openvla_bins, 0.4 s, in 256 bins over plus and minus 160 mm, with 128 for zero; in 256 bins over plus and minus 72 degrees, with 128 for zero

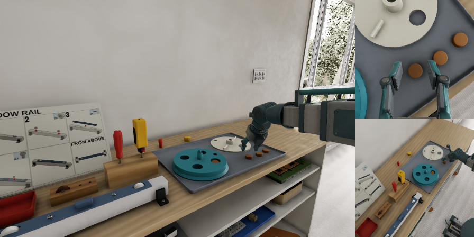R 327 131 835, 3 67 74, 100 0 -4, 46. Base. Camera 397, -1 -97 -25

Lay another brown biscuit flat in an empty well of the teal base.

129 146 133 128 128 128 121 128 128 128
